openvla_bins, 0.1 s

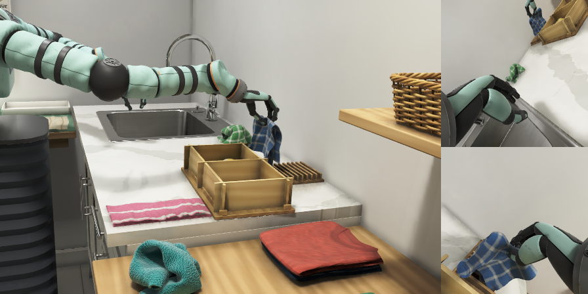R 125 -68 1317, 33 87 36, 90 -40 16, 2, tips 13 37 102, 18 50 104, 4 52 104. L -294 -142 1653, 18 95 27, -98 17 5, 27, tips 12 -19 105, 18 -58 105, 3 -58 105. Base. Camera 443, 3 -96 -27

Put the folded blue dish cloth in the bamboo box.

125 132 128 128 128 128 0 128 128 128 128 128 128 128 128 128 128 128 128 128 128 128 83 128 128 128 128 128 128 128 128 128 128 128 128
